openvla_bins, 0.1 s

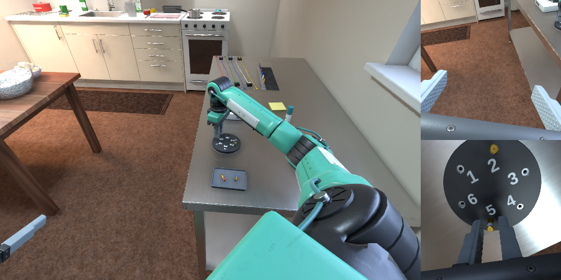R 34 -28 892, 0 76 65, -47 57 -67, 20. L -377 133 393, 11 -29 95, 93 37 1, 110. Camera 587, 0 -77 -64

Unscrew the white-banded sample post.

128 128 127 128 128 128 15 128 128 128 128 128 128 255
